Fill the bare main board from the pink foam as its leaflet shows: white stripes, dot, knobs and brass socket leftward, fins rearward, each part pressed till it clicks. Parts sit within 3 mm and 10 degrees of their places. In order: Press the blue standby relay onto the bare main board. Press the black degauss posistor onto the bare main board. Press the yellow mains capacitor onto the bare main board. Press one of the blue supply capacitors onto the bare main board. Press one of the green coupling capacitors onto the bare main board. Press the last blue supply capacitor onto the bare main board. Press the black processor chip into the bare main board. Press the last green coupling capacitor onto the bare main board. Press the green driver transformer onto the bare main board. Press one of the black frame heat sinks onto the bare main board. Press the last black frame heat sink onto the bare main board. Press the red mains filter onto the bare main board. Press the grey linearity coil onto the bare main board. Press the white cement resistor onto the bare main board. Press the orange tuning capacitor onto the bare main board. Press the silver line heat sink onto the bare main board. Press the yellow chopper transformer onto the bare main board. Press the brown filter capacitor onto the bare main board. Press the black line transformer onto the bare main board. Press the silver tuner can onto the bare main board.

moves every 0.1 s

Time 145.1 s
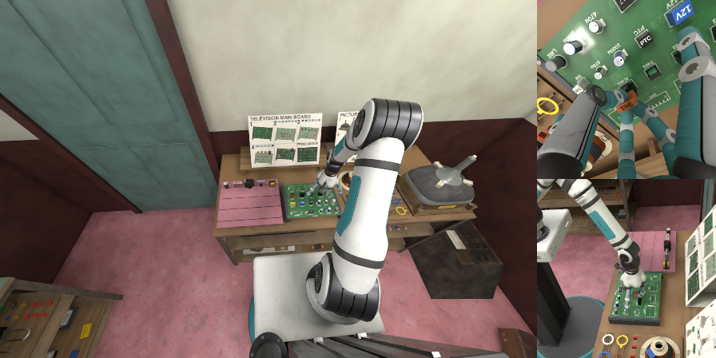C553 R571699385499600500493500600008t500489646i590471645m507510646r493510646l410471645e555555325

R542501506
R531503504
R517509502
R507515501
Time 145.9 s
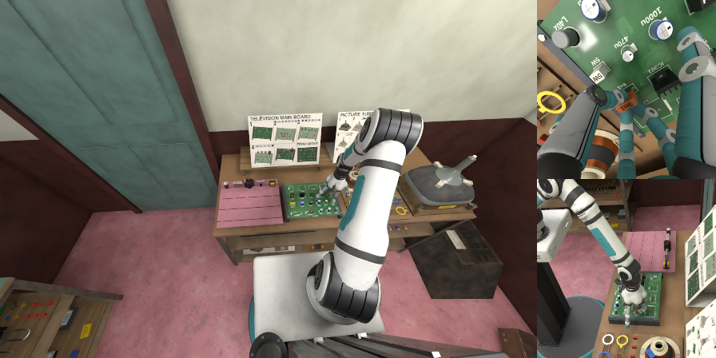C553 R583709386500600500493500600008t500488646i590471645m507510646r493510646l410471645e563563330

hold
hold
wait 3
R499499499
hold
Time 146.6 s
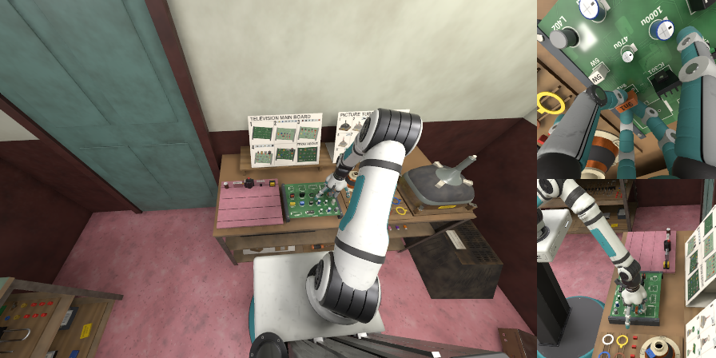C553 R583709386500600500493500600008t500488646i590471645m507510646r493510646l410471645e563564330

hold
hold
R500501500500499500500
R500502500500498500500m492481487r508478485
R500503499
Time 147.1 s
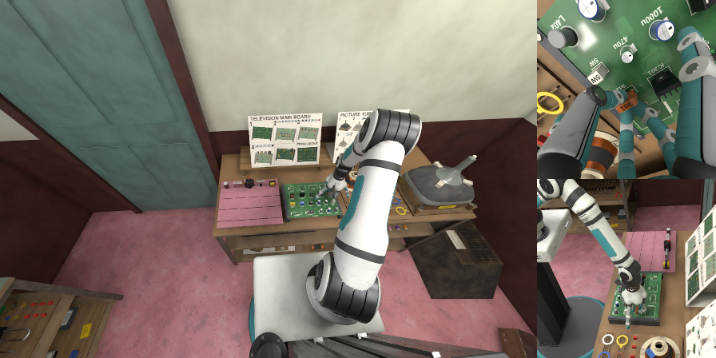C553 R583710387500600500491500600008t500488646i590471645m507510646r493510646l410471645e563564331

R500504499
R500505499
R500507499
R500509499
